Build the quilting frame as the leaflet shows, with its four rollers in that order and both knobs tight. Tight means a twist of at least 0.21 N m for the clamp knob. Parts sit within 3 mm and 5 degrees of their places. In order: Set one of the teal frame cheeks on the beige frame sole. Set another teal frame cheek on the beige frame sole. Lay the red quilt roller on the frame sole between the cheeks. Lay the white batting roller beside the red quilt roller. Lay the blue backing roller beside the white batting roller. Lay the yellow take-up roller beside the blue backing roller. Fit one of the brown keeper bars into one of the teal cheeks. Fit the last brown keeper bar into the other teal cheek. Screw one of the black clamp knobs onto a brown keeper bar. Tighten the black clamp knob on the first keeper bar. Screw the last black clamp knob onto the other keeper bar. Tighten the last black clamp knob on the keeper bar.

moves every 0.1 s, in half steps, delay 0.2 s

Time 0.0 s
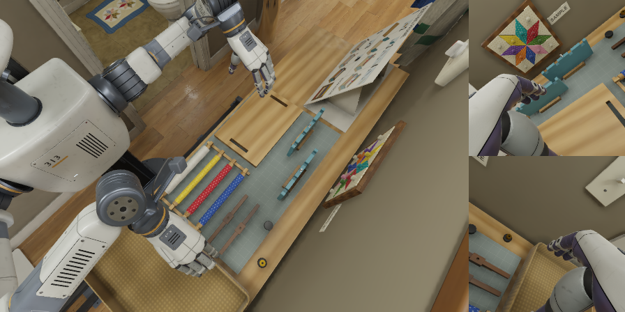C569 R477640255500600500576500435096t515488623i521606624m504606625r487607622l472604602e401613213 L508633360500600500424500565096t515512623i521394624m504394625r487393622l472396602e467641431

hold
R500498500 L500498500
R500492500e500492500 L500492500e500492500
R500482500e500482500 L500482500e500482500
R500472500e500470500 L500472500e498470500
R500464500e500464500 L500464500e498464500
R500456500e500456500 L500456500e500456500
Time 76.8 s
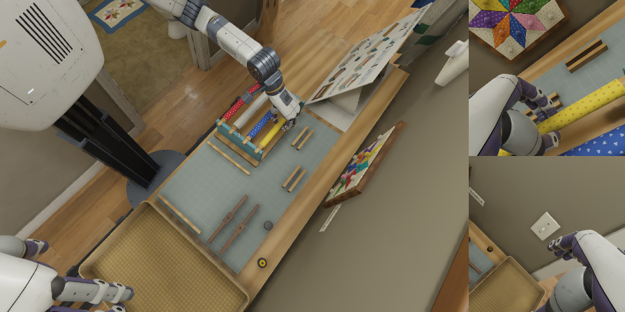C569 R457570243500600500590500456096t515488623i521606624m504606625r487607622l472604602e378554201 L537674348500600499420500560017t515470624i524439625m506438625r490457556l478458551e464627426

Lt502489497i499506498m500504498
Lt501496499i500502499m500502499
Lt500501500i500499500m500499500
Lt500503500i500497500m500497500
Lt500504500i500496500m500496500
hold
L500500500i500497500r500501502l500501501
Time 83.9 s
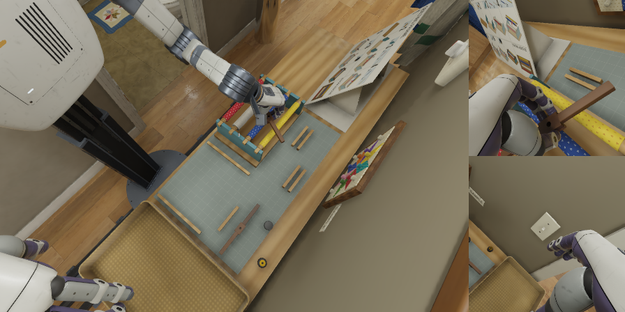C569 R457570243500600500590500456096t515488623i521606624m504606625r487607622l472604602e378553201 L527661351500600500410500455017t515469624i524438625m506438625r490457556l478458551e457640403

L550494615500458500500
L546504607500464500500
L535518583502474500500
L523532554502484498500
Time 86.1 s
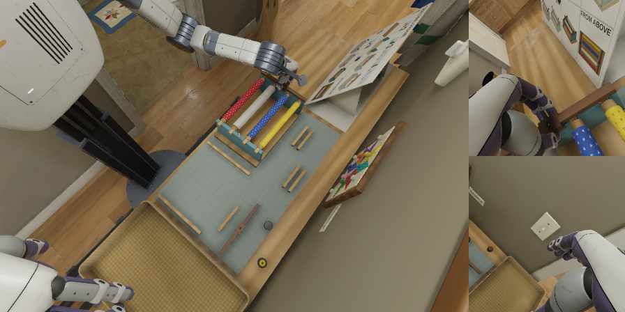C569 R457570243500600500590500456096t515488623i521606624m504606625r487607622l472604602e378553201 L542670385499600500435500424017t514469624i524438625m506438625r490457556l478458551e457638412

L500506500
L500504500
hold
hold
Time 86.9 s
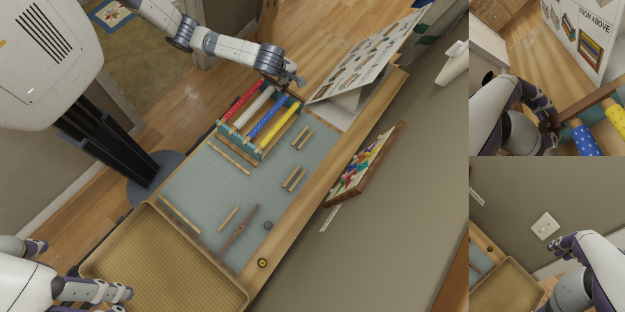C569 R457570243500600500590500456096t515488623i521606624m504606625r487607622l472604602e378553201 L541669385499600500435500424017t514469624i524438625m506438625r490457556l478458551e457638412

L500478500
hold
hold
hold
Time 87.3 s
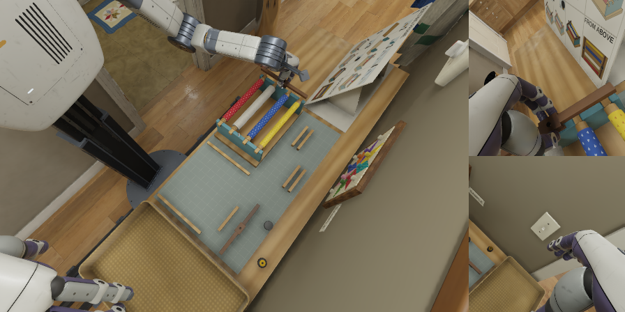C569 R457570243500600500590500456096t515488623i521606624m504606625r487607622l472604602e378553201 L541664385499600500436500423017t514469624i524438625m506438625r490457556l478458551e459637411

L500502500500500502500
L500506500500498502500
L500512500500496502500
L500514500
L500512500
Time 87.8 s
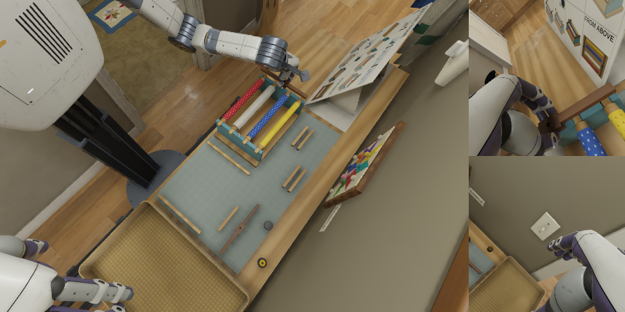C569 R457570243500600500590500456096t515488623i521606624m504606625r487607622l472604602e378553201 L541665385498600500437499423017t514469624i524438625m506438625r490457556l478458551e459637411

L500512502
L500512502
L500512500
L500512500
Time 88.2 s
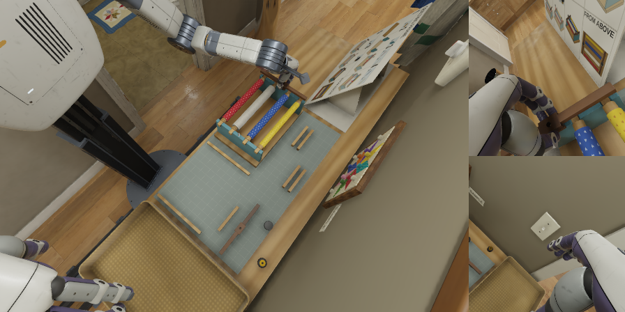C569 R457570243500600500590500456096t515488623i521606624m504606625r487607622l472604602e378553201 L541667385498600500437499422017t514469624i524438625m506438625r490457556l478458551e459637410

L500512500t502487496
L500510500
L500508500
L500508500
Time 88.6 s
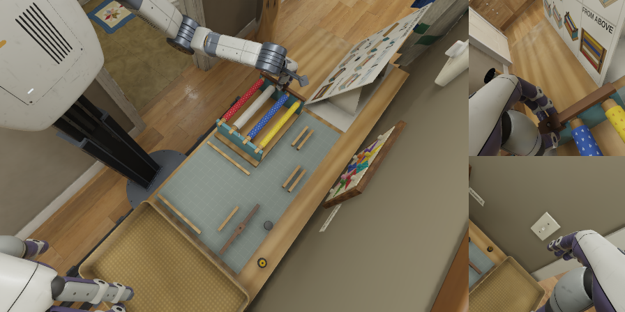C569 R457570243500600500590500456096t515488623i521606624m504606625r487607622l472604602e378553201 L541670385498600500437499422017t514469624i524438625m506438625r490457556l478458551e458638410

hold
hold
Lt501489497i499505498m500506497
Lt500495499i500502499m500503499
Lt500501500i500499500m500499500
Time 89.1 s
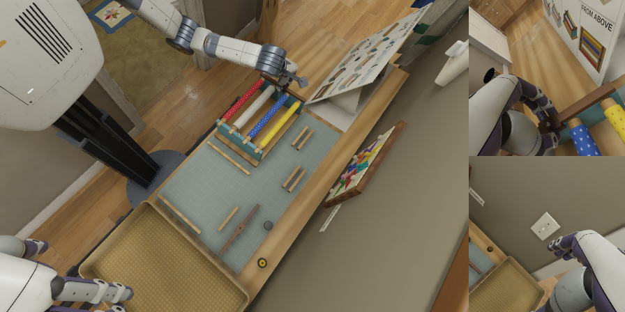C569 R457570243500600500590500456096t515488623i521606624m504606625r487607622l472604602e378553201 L541671385498600500437499422017t515469624i524438625m506438625r490457556l478458551e457638410

Lt500503500i500497500m500497500
Lt500504500i500496500m500496500
hold
Lt500501500i500498500m500497500r500502502l500501502
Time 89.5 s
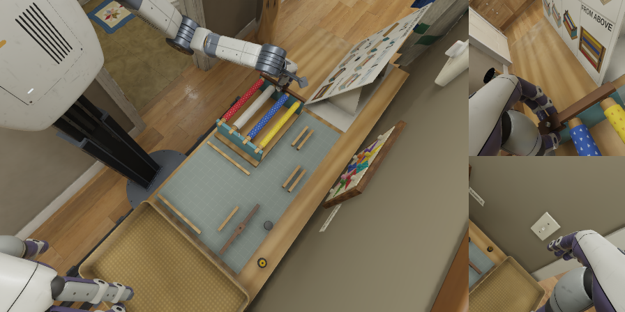C569 R457570243500600500590500456096t515488623i521606624m504606625r487607622l472604602e378553201 L541671385498600500437499422021t514472624i524436625m506436625r490457556l478458551e457638410

Li500499500r500501504l500501503
Lt501500500i500499500r500502507l501502506
L500482498l501501503
L498458496r500500504l501502503
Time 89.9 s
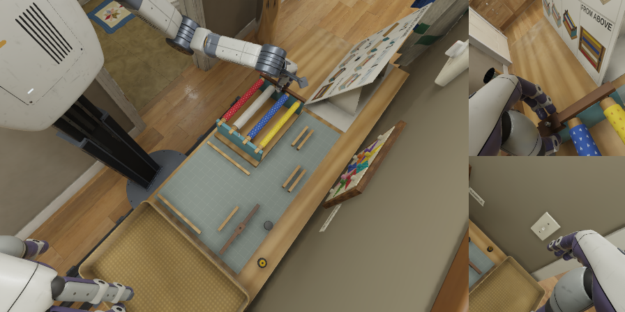C569 R457570243500600500590500456096t515488623i521606624m504606625r487607622l472604602e378553201 L541671385498600500437499422026t514474624i524433625m506433625r490458558l478459552e457638410

L494434474500506500500r500500502l501501503e520490500
L483428448500516500500r500500502
L473446414500526500500r500500502
L464478391500534500500l500500501
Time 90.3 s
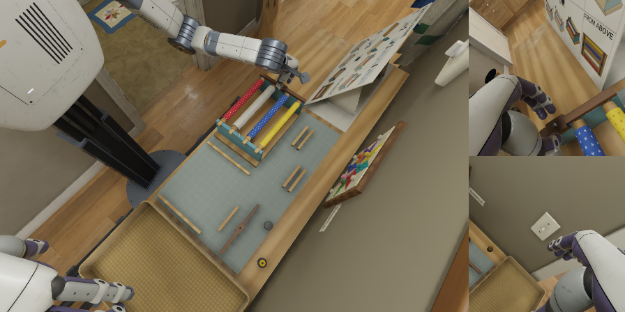C569 R457570243500600500590500456096t515488623i521606624m504606625r487607622l472604602e378553201 L541664384498600500436499423027t515474624i524433625m506432625r490459564l479461557e459637410

L462506377500542500500r500501501
L462520375500546500500e496510468
L462528377500548500500e496510470
L460532379498550500500e496508468
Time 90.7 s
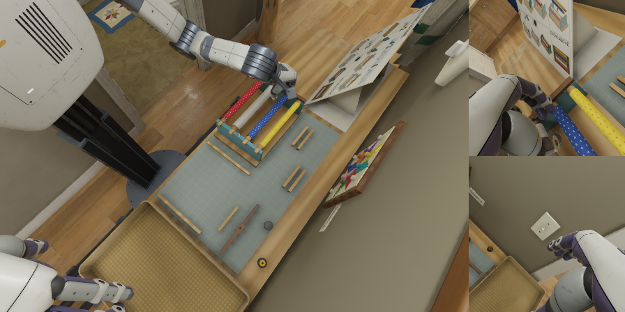C569 R457570243500600500590500456096t515488623i521606624m504606625r487607622l472604602e378553201 L534657363498600501421499439027t515474624i524433625m506432625r490459566l479461559e461638404

L460532377498550500500e493508464
L460530377498552500500e497506464
L460530375498552500500e501504460
L460530375498554500500e503502460
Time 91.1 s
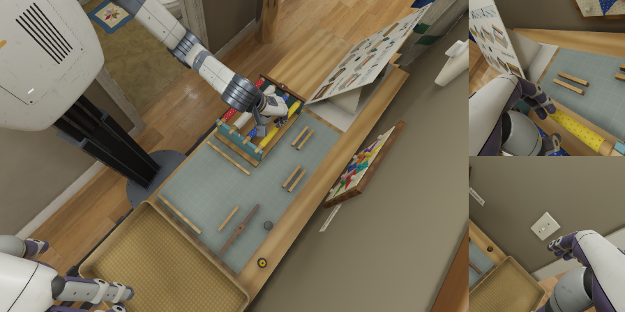C569 R457570244500600500590500456096t515488623i521606624m504606625r487607622l472604602e378553201 L527663338499600501405499470027t515474624i524433625m506432625r490460566l479461559e460640397

L462530377498554500500e505500456
L462530377498552500500e507498452
L462530377498550500500e507494448
L460530377498550500500e507492442
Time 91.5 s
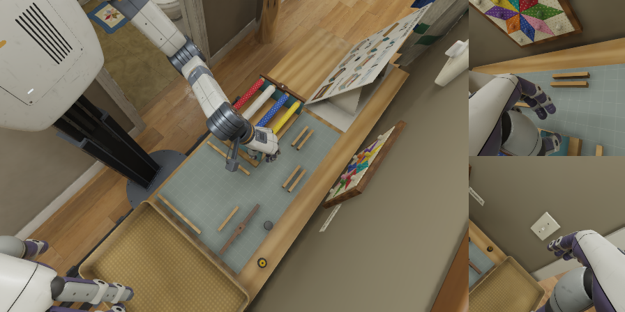C569 R457570243500600500590500456096t515488623i521606624m504606625r487607622l472604602e378554201 L518670310499600502401499511027t515474624i524433625m506432625r490460566l479461559e461640386

L460532377498548500500e507490438
L462532379498544500500e507486432
L464534387498538500500e503484430
L469534398498532500500e501482434
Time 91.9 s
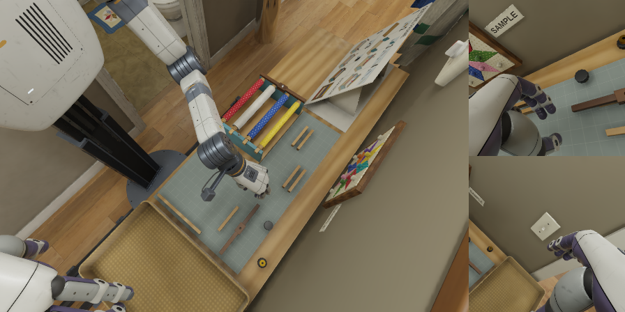C569 R457570243500600500590500456096t515488623i521606624m504606625r487607622l472604602e378554201 L511676288500600501409499541027t515474624i524433625m506432625r490460566l479461559e462639376

L475538422498524500500
L485536450498514500500
L494526478
L500510494498502500500
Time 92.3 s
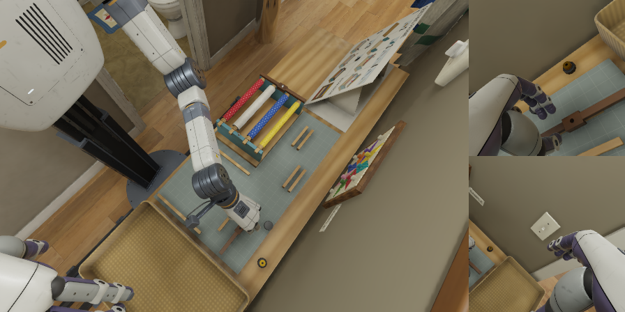C569 R457570243500600500590500456096t515488623i521606624m504606625r487607622l472604602e378554201 L504682267500600501421500561027t515474624i524433625m506432625r490460566l479461559e463635362

hold
hold
hold
L498516500e506496502
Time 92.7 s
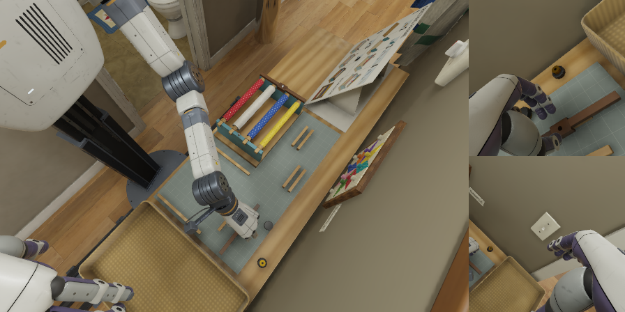C569 R457570244500600500590500456096t515488623i521606624m504606625r487607622l472604602e378554201 L503686264500600500422500563027t515474624i524433625m506432625r490460566l479461559e462635360

L496532500e512494504
L498538502500500502500e510496502
L500532502e500500498
L502520502e496500498
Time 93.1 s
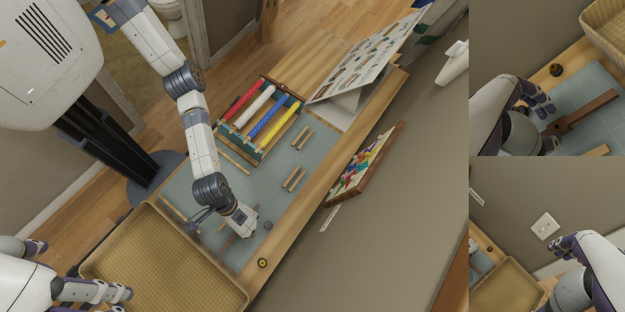C569 R457570243500600500590500456096t515488623i521606624m504606625r487607622l472604602e378554201 L503690264500600500422500563027t515474624i524433625m506432625r490460566l479461559e464634360

L500508500e498500500
hold
hold
hold
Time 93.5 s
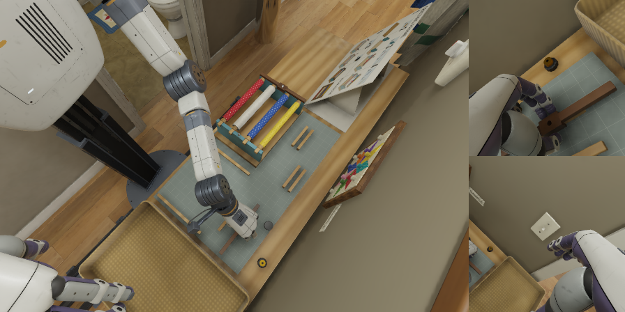C569 R457570243500600500590500456096t515488623i521606624m504606625r487607622l472604602e378554201 L503693264499600500422499563027t515474624i524433625m506432625r490460566l479461559e463634360

Lt500496500i500504500m500505500
hold
Lt500496500i500504500m500505500
Lt500497500i500504500m500505500
Lt500501500i500504500m500501500
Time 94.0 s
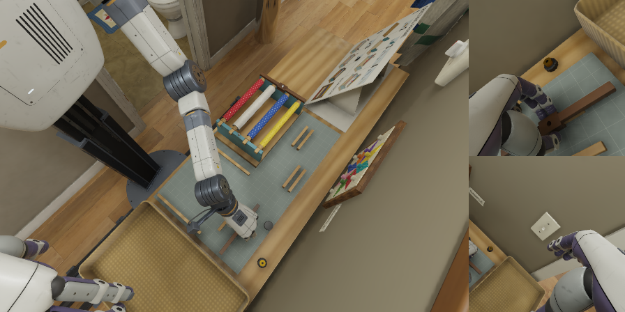C569 R457570243500600500590500456096t515488623i521606624m504606625r487607622l472604602e378554201 L503693264499600500422500563021t515471624i524435625m506436625r490460566l479461559e464634360

Lt500498499i499500500m500501499
Lt501491498i499502499m500503498r500499498l500500499
Lt501485496i499504498m499506497r500500497l501500497
L500490504i499506498
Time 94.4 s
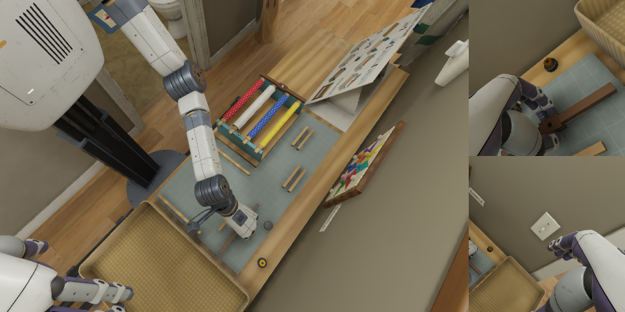C569 R457570243500600500590500456096t515488623i521606624m504606625r487607622l472604602e378554201 L503693264499600500422500563019t515471624i524437625m507437625r490460566l479461559e464634360

L498468512500502500500i499507498m499507497r500500497l501499497
L500452534500514500500r500500497
L499450566500534500500l501499498
L499454592500552500500m500507498r500500497l500500498
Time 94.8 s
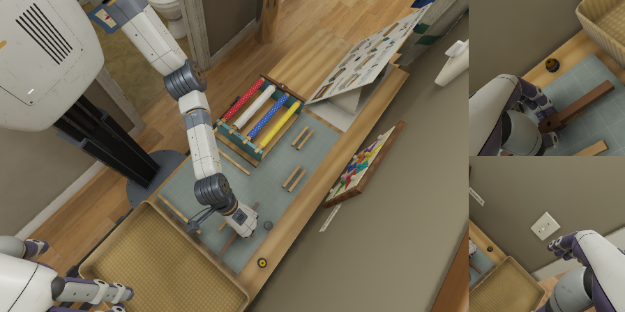C569 R457570243500600500590500456096t515488623i521606624m504606625r487607622l472604602e378554201 L503690265500600500423500563017t515469624i523437625m506438625r490460563l479461556e464634362

L497454602500562500500e560474631
L497456598500566502500t501487496r500499497l500500498
L499458594500566502500
L497462590500566502500
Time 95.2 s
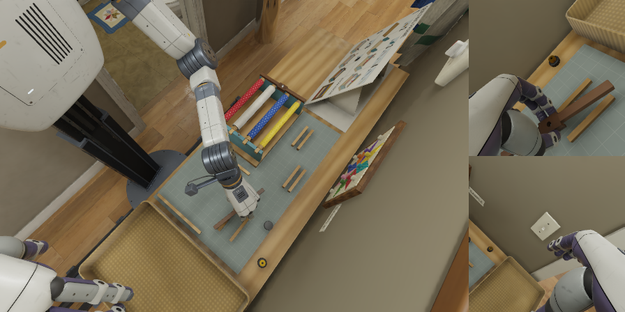C569 R457570243500600500590500456096t515488623i521606624m504606625r487607622l472604602e378554201 L502681281501600500445500584017t515469624i523438625m506438625r490460559l479460554e473633383

L499462588500566502500r500499498l500499499
L499462588500568502500
L499462588500566502500
L499460592500566502500t500487496r500498499l500499499
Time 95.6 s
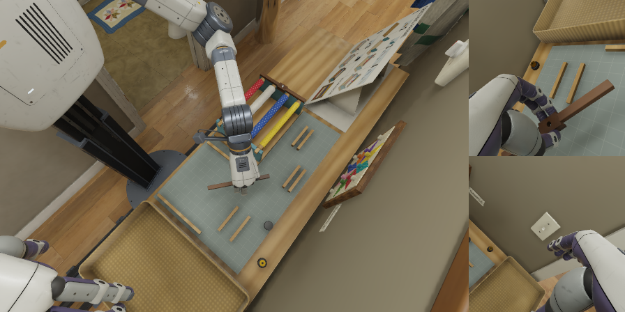C569 R457570243500600500590500456096t515488623i521606624m504606625r487607622l472604602e378554201 L502673300501600500488500599017t515469624i523437625m506438625r490459557l479460552e483622404

L499462594500566502500
L499464598500564502500
L497472602502560502500
L499490588502546502500
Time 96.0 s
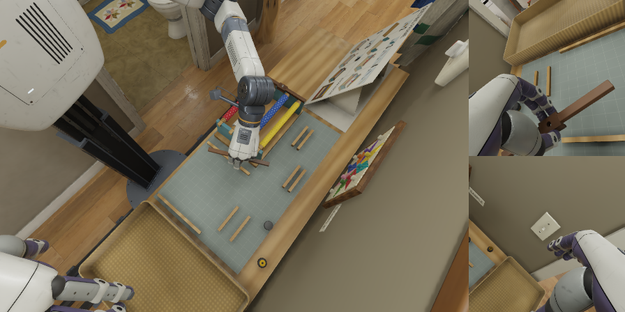C569 R457570243500600500590500456096t515488623i521606624m504606625r487607622l472604602e378554201 L501664320501600500539500592017t515469624i523437625m506438625r490457556l478458551e487609420

L501514562500528502500
L500524534500512502500
L500516514
hold
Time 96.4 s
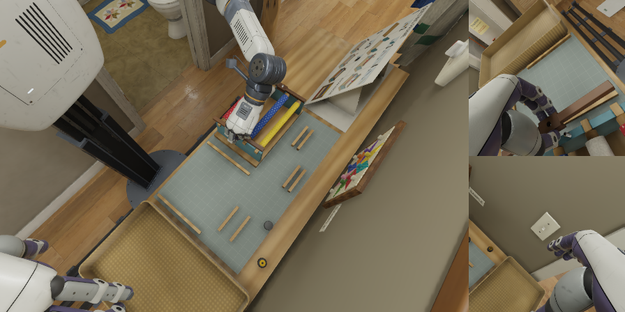C569 R457570244500600500590500456096t515488623i521606624m504606625r487607622l472604602e378554201 L501664336500600500562500578017t515469624i523437625m506438625r490457556l478458551e485606426

hold
hold
hold
L504500502500504498500
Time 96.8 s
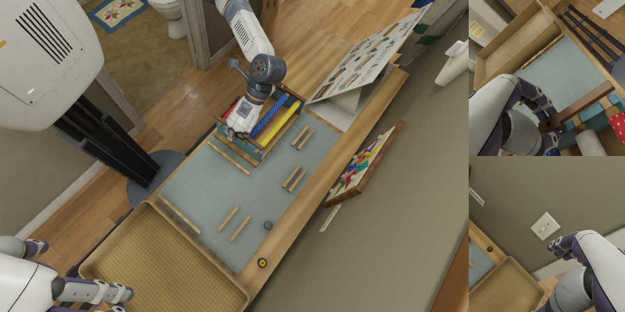C569 R457570243500600500590500456096t515488623i521606624m504606625r487607622l472604602e378554201 L501665337500600500563500578017t515469624i523437625m506438625r490457556l478458551e485606426

L506502502498506498500
L504504502498504498500
L502506500
L500510500
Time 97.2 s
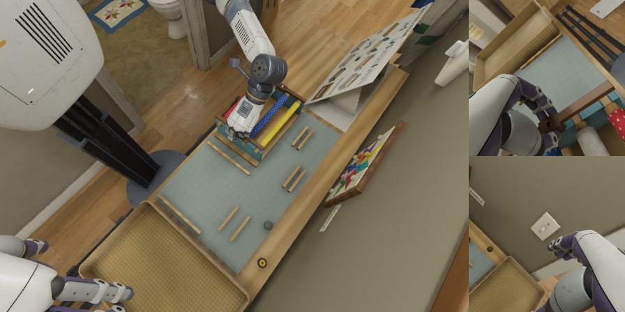C569 R457570243500600500590500456096t515488623i521606624m504606625r487607622l472604602e378554201 L502665337501600499565500576017t515469624i523437625m506438625r490457556l478458551e485606426

L500512500
L498512500
L500512500
L500512500
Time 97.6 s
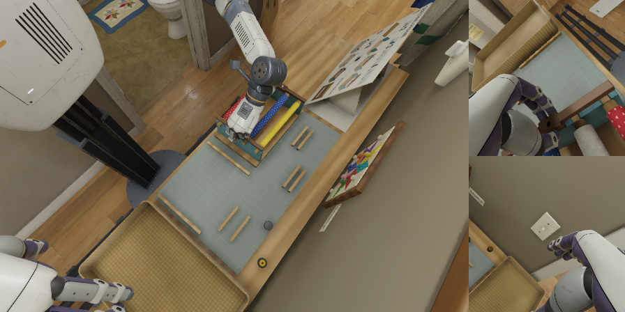C569 R457570243500600500590500456096t515488623i521606624m504606625r487607622l472604602e378554201 L502667337501600499565500576017t515469624i523437625m506438625r490457556l478458551e485606426

L500512500
L500512500
L500510502
L500508500
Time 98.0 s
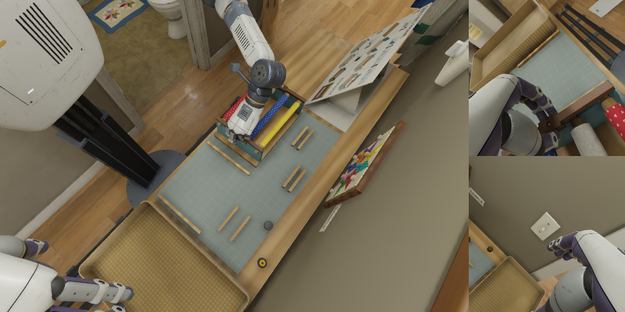C569 R457570243500600500590500456096t515488623i521606624m504606625r487607622l472604602e378554201 L502670337501600499565500576017t515469624i523437625m506438625r490457556l478458551e485608425

L500506500
L500504500
hold
hold
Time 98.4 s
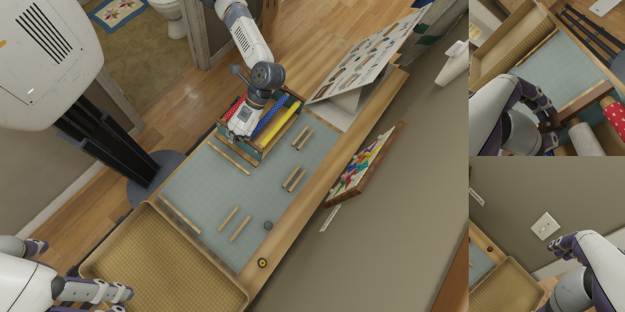C569 R457570243500600500590500456096t515488623i521606624m504606625r487607622l472604602e378554201 L502671337501600499565500576017t515469624i523437625m506438625r490457556l478458551e485608425

Lt500494498i500503499m500504498
L500502500t501500500i500501500m500501500
Lt500502500i500498500m500498500
Lt500503500i500495500m500495500
Lt500510500i500488500m500487500r500501502l500501501
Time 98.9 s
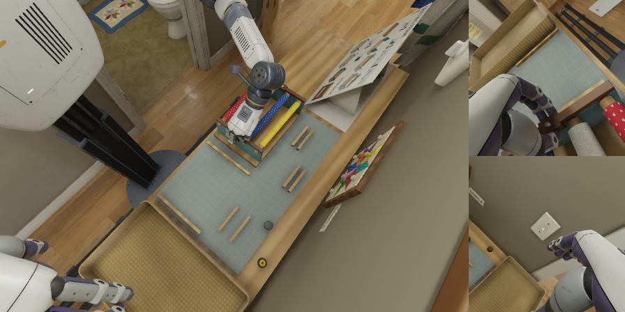C569 R457570243500600500590500456096t515488623i521606624m504606625r487607622l472604602e378554201 L502671337501600499565500576018t515470624i524438625m506438625r490457556l478458551e485608425

Lt500511500m500488500r500504504l501503503
Lt500508500m500492500r500501505l501502505
Lt500503500m500498500r500501503
Lr499499505l500500502
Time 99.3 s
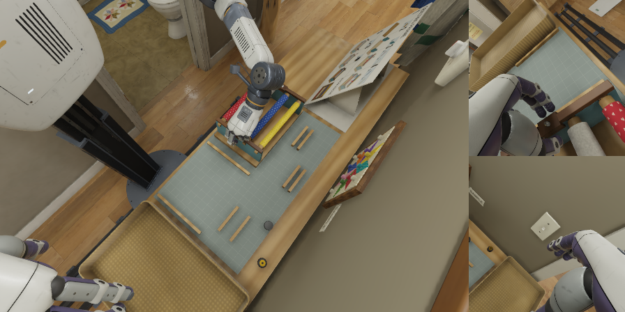C569 R457570243500600500590500456096t515488623i521606624m504606625r487607622l472604602e378554201 L502671337501600499565500576037t515479624i524427625m506427625r490458557l478460552e484608425

Ll500499503
L502488496
L504468490r500500502l500500502
L512460466500488500500l500500501
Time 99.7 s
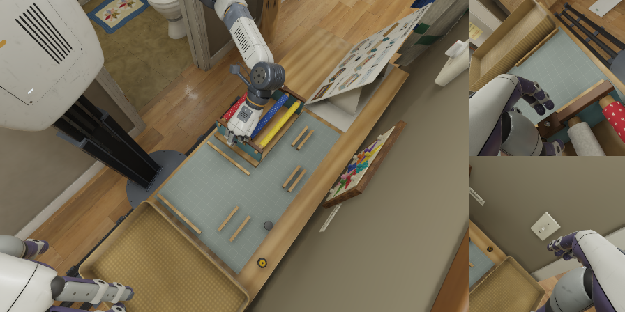C569 R457570243500600500590500456096t515488623i521606624m504606625r487607622l472604602e378554201 L502671337501600499565500576043t515482624i524425625m506424625r490459563l478461556e484608425

L523470432500466500500
L533490402500446500500r500501501l501500501
L538508383500430500500
L540520379500420500500
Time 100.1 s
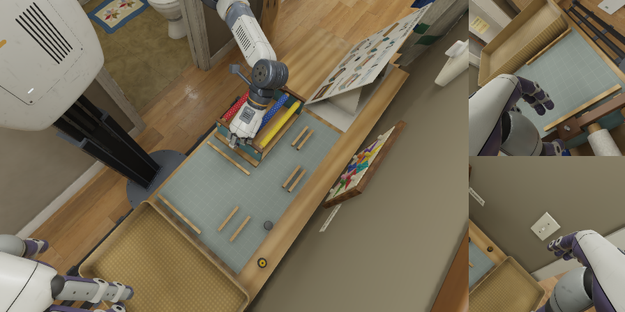C569 R457570244500600500590500456096t515488623i521606624m504606625r487607622l472604602e378554201 L504665330501600499557500582043t515482624i524425625m506424625r490459565l478460558e487608422

L540524379500416500500l500501501
L538526383498416500500
L538526383498416498500
L538528383498414498500
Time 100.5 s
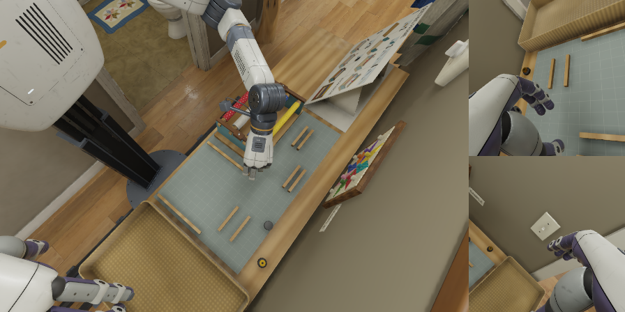C569 R457570243500600500590500456096t515488623i521606624m504606625r487607622l472604602e378553201 L512668307500600501508499600043t515482624i523425625m506424625r490460566l479461559e488614407

L540530379500416498500
L538536385500422498500
L535542397500434496500
L525548424500452496500
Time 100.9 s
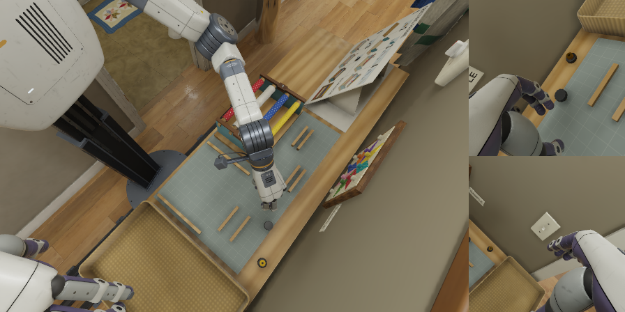C569 R457570244500600500590500456096t515488623i521606624m504606625r487607622l472604602e378553201 L520674283499600500452499588043t515482624i523425625m506424625r490460566l478461560e485622383

L513548454500474498500
L508538482500490498500
L504520496
L502508502500498498500
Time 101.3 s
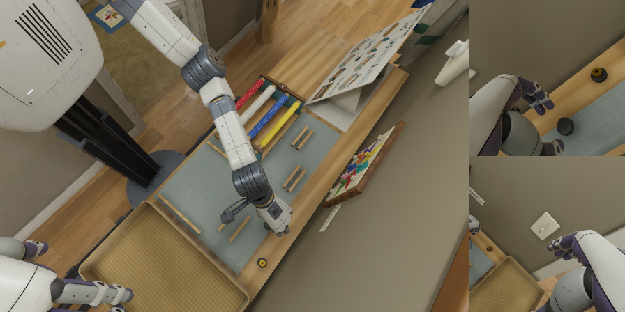C569 R457571243500600500590500456096t515488623i521606624m504606625r487607622l472604602e378553201 L525682267499600500425499566042t515482624i523425625m506424625r490460566l478461560e478623361

L498502500
hold
hold
L500510500
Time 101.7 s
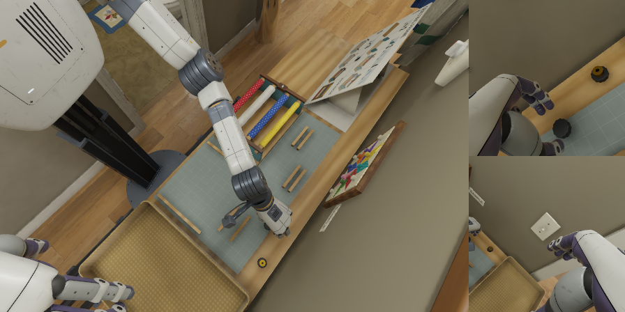C569 R457570244500600500590500456096t515488623i521606624m504606625r487607622l472604602e378554201 L526685267500600500424500565042t515482624i523425625m506424625r490460566l478461560e477624359

L500520502
L500528502
L502530500
L502528500
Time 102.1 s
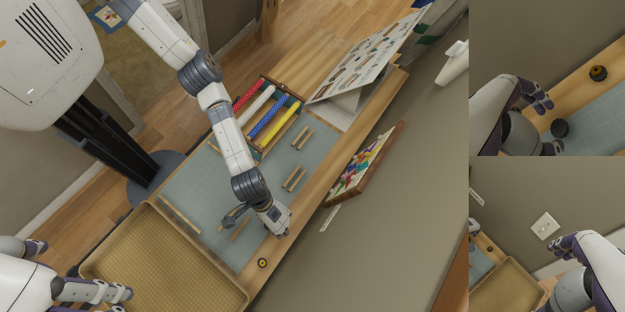C569 R457570243500600500590500456096t515488623i521606624m504606625r487607622l472604602e378554201 L525687266500600500424500565042t515482624i523425625m506424625r490460566l478461560e476624358

L500522500
L498514500
hold
hold
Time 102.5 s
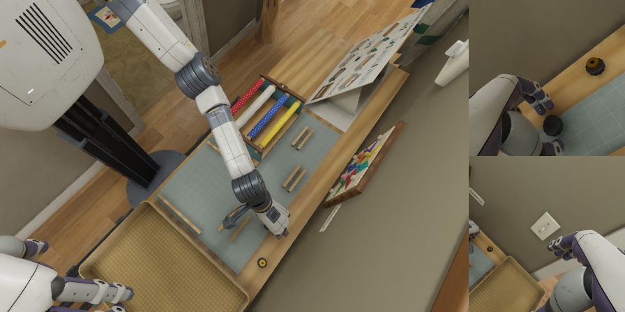C569 R457570243500600500590500456096t515488623i521606624m504606625r487607622l472604602e378554201 L526692266500600500424500565042t515482624i523425625m506424625r490460566l478461560e475624356

hold
Lt500495500i500504500m500505500
hold
Li500504500m500505500
Lt500496500i500504500m500505500
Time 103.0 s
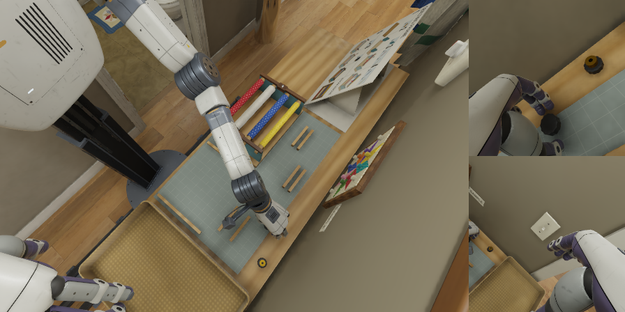C569 R457570243500600500590500456096t515488623i521606624m504606625r487607622l472604602e378554201 L525693266500600500424500565041t515481624i523426625m506426625r490460566l478461560e474624356

Li500504500m500505500
Lt500496500i500504500m500505500
Lt500496500i500504500m500505500
Lt500499500i500504500m500501499
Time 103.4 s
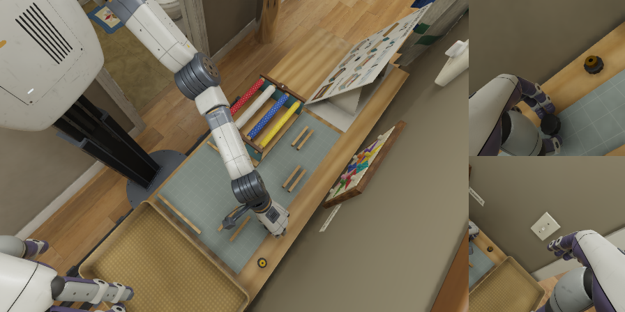C569 R457570243500600500590500456096t515488623i521606624m504606625r487607622l472604602e378554201 L525693266500600500424500565028t515475624i523432625m506433626r490460566l478461560e474624356

Lt500501500i500504500m500500499
Lt500498500i501500500m500502499
Lt501492498i500501499m500505499r500500499l501500499
Lt501489498i499502499m500505499r500500497l501500497
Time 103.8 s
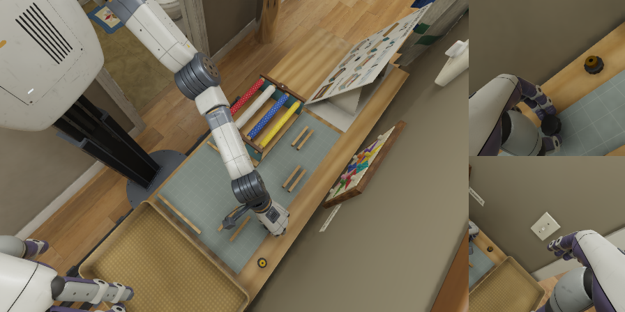C569 R457570243500600500590500456096t515488623i521606624m504606625r487607622l472604602e378554201 L525693266500600500424500565026t515475625i524435625m506434625r490460566l478461560e474624356

Lt501491498i499503499e514490504
L500500498m500505498r500500497l501500497e526478508
Lt500492498r500500497l501499497e534470506
Li500504499e532466504
